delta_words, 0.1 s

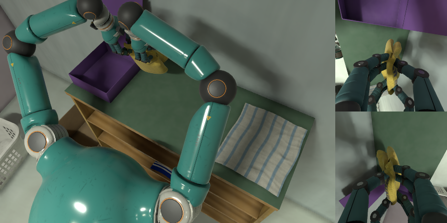R -103 648 681, 8 92 37, -42 37 -83, 5, tips 0 -11 144, 12 11 145, -12 11 145. L -180 647 717, 26 92 29, 42 -38 83, 5, tips 0 11 145, 12 -11 146, -12 -12 146. Base. Camera 1758, -5 83 55, 100 6 0

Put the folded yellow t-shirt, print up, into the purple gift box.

R left 12 up 1 away 7 tipaway 0 close 5t500509495i500493497m500492497 L left 12 up 1 away 7 tipaway 0 close 5t500488495i500510496m500509496 B500500500
